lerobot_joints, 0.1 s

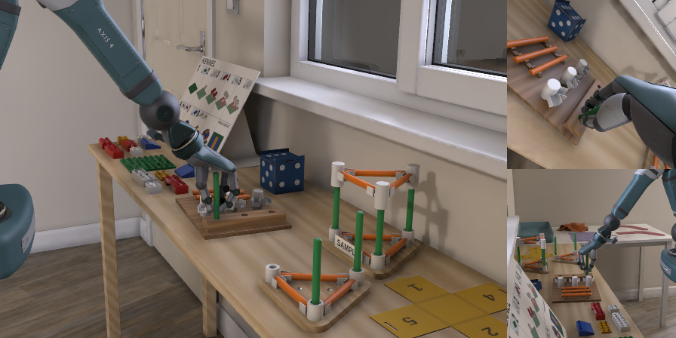R joints -10 12 133 -1 0, 507 92 810, 0 0 -100, 99 17 0, 4, tips 15 37 125, 24 55 126, 6 57 125. Torso joints 477. Base. Camera 285 -1147 1248, 23 93 -28, 97 -24 0
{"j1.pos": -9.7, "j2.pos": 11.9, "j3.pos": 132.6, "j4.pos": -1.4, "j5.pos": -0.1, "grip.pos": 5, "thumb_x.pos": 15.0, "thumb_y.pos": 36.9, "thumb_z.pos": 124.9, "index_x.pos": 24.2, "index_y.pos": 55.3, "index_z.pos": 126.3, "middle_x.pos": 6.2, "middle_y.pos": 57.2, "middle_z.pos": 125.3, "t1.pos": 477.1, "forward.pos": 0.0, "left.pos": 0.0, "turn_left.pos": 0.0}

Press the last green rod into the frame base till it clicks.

{"j1.pos": -9.7, "j2.pos": 10.4, "j3.pos": 132.3, "j4.pos": 0.4, "j5.pos": -0.1, "grip.pos": 0, "thumb_x.pos": 16.0, "thumb_y.pos": 49.9, "thumb_z.pos": 120.9, "index_x.pos": 23.6, "index_y.pos": 53.1, "index_z.pos": 124.2, "middle_x.pos": 6.3, "middle_y.pos": 53.2, "middle_z.pos": 123.3, "t1.pos": 477.0, "forward.pos": 0.0, "left.pos": 0.0, "turn_left.pos": 0.0}
